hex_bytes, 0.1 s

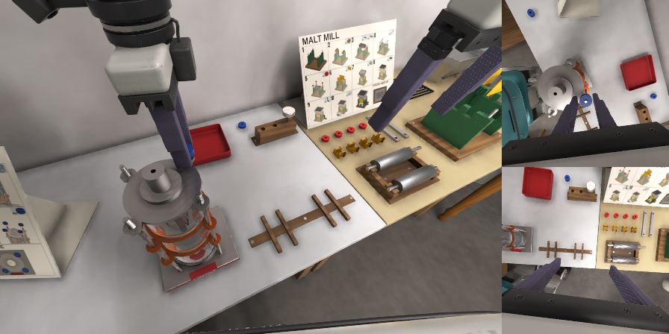R 255 205 276, -5 99 13, 94 0 33, 120. L -109 248 236, 0 100 -1, -16 0 99, 37. Base. Head -4 51. Camera 522, 0 78 63, 100 0 0

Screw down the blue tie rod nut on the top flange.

80080080080080080010C800800800800800800E26800800800800800
